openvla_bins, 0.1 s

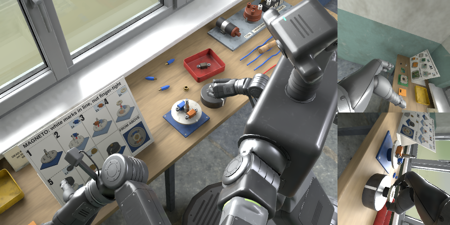R 194 -97 1498, -22 -21 95, -95 26 -16, 29, tips 15 16 124, 15 76 125, 6 44 66, -9 40 59, -21 40 53. L -261 213 805, -65 8 76, 38 -83 41, 96, tips 15 12 123, 21 -106 124, 4 -106 125, -13 -107 122, -28 -104 102. Base. Camera 1237, -2 -58 -81

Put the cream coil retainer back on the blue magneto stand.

126 123 119 128 127 127 39 128 128 128 128 128 128 128 128 127 127 129 127 128 128 128 128 128 128 128 128 128 255 128 128 128 128 128 128 128 128 128 128 128 128 128 128 128 128 128 128
